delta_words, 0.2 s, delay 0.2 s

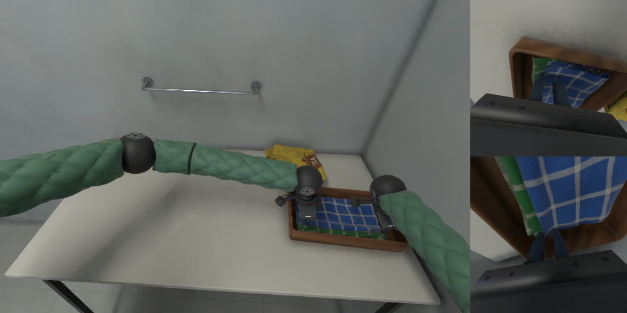R 520 694 469, 35 94 4, 11 -9 99, 18. L 262 693 499, 21 98 6, 12 -9 99, 18. Base. Camera 745, 1 64 77, 100 -2 0

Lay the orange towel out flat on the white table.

R left 2 up 17 near 3 tipnear 2 open 5 L left 2 up 16 near 3 tipnear 2 open 5 B500500500
